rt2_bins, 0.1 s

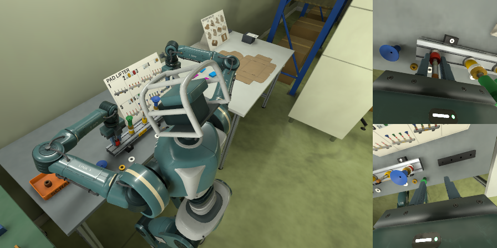R 407 -368 1041, 0 0 -100, 1 -100 0, 46. L 417 43 906, 0 0 -100, 2 -100 0, 26. Base. Camera -224 419 1734, 38 -60 -71, -80 -59 7

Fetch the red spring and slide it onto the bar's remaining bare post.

0 128 128 128 128 128 128 149 128 128 128 128 128 128 153 128 128 128
